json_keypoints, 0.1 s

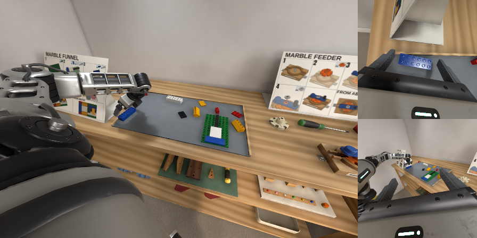R 370 -212 1134, 18 98 -10, 98 -18 1, 110. L 320 619 859, -18 63 -75, 96 28 -1, 110. Base. Head 43 40. Camera 102 58 1239, 56 52 -64, 68 -74 0
{"right": {"points": [348.9, -329.5, 1145.2, 306.4, -200.4, 1132.9, 434.3, -223.6, 1134.7]}, "left": {"points": [342.6, 543.9, 949.0, 382.9, 637.4, 858.2, 257.9, 601.6, 858.9]}, "base": [0.0, 0.0, 0.000], "head": [0.744, 0.701]}

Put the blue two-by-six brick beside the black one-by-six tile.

{"right": {"points": [348.9, -329.6, 1145.2, 306.4, -200.5, 1132.8, 434.3, -223.7, 1134.6]}, "left": {"points": [343.3, 543.3, 946.7, 383.8, 636.6, 855.7, 258.8, 600.8, 856.2]}, "base": [-0.2, 0.0, 0.000], "head": [0.742, 0.700]}
